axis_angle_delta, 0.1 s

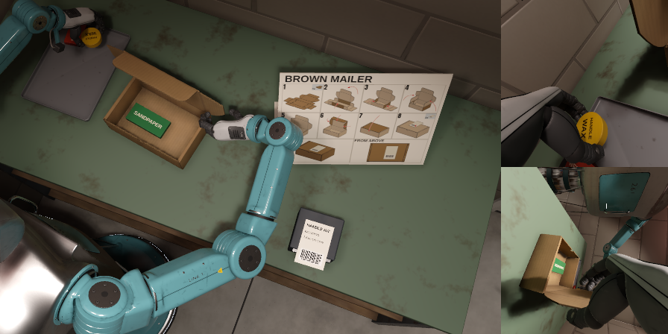R 569 -182 1001, 50 59 -64, -73 68 6, 46, tips 15 16 124, 21 77 125, 4 77 125. L 641 301 890, 0 0 -100, -96 29 0, 50, tips 15 -12 124, 21 -78 125, 4 -75 125. Base. Camera 178 -479 2173, 25 13 -96, 48 -87 0

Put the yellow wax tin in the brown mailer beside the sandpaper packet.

right position: 0.0 0.0 0.0; gripper: 4.6; thumb: 0.0 0.0 0.0; index: 0.0 0.0 0.0; middle: 0.0 0.0 0.0
left position: -1.5 -0.7 1.8; rotation: 0.00 0.00 1.00 1.0; gripper: 3.5; thumb: 0.1 -1.0 -0.1; index: 0.0 0.7 -0.1; middle: 0.0 0.4 -0.1
base: 0.0 0.0 0.0
